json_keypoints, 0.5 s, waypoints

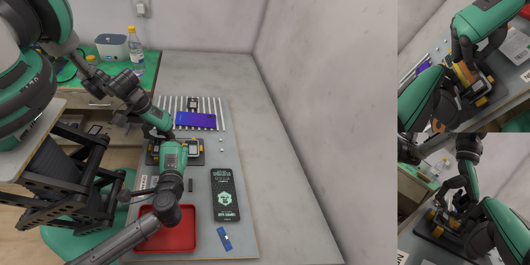R 404 5 52, -1 65 -76, 0 76 65, 0, tips 21 44 81, 18 45 123, 6 44 74, -10 40 66, -22 38 60. L 360 52 45, -17 2 -98, -98 6 17, 7, tips 18 -31 106, 18 -62 108, 7 -44 67, -10 -41 61, -21 -40 54. Base. Camera 457 -335 538, 6 65 -75, 100 -2 6
{"right": {"points": [405.2, -73.3, 143.0, 403.9, -3.0, 45.2, 404.0, 12.2, 58.2], "thumb": [20.8, 44.2, 80.6], "index": [17.7, 44.6, 123.2], "middle": [6.1, 43.8, 74.2], "ring": [-9.8, 40.0, 66.1], "little": [-22.3, 38.4, 59.5]}, "left": {"points": [380.7, 50.4, 163.0, 346.5, 53.1, 47.2, 373.4, 51.6, 42.5], "thumb": [17.8, -30.9, 106.4], "index": [17.8, -62.2, 107.6], "middle": [6.7, -44.1, 67.1], "ring": [-9.8, -40.7, 60.6], "little": [-21.3, -40.4, 54.3]}, "base": [0.0, 0.0, 0.000]}

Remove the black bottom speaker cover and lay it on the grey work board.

{"right": {"points": [406.6, -73.4, 135.5, 405.4, -4.2, 36.9, 405.5, 11.2, 49.8], "thumb": [20.8, 44.3, 80.6], "index": [19.5, 35.1, 119.0], "middle": [6.2, 43.7, 73.8], "ring": [-10.2, 39.8, 66.4]}, "left": {"points": [362.1, 51.7, 174.9, 351.3, 52.8, 55.0, 371.2, 51.7, 54.8], "thumb": [17.8, -33.0, 104.7], "index": [18.1, -59.1, 106.2], "middle": [6.7, -44.1, 67.0], "ring": [-10.0, -40.9, 60.5], "little": [-20.9, -40.3, 54.1]}, "base": [0.1, 0.1, 0.000]}
